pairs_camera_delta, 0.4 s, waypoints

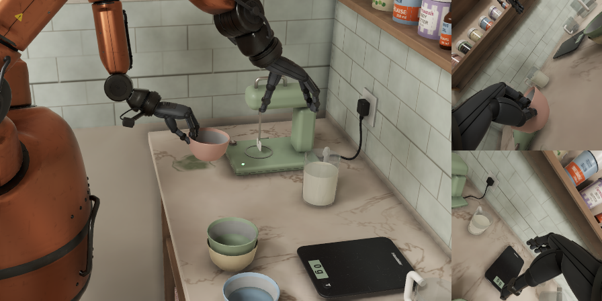R 122 -88 1227, -1 89 46, 98 -8 19, 81, tips 13 -10 103, 18 89 104, 3 90 105, -11 90 102. L -89 -28 1550, 40 82 41, -91 32 25, 0, tips 14 -35 103, 16 -46 106, 3 -42 104, -11 -40 102. Camera 1698, 1 -89 -46

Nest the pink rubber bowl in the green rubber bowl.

R: position x=+0 y=+0 z=+0 | L: position x=+25 y=+61 z=-132 rotation rx=+0.5 ry=+14.1 rz=+6.0 thumb thumb_x=+1 thumb_y=-25 thumb_z=-13 index index_x=+0 index_y=+19 index_z=-9 middle middle_x=+1 middle_y=+6 middle_z=-3 ring ring_x=+1 ring_y=+2 ring_z=-1
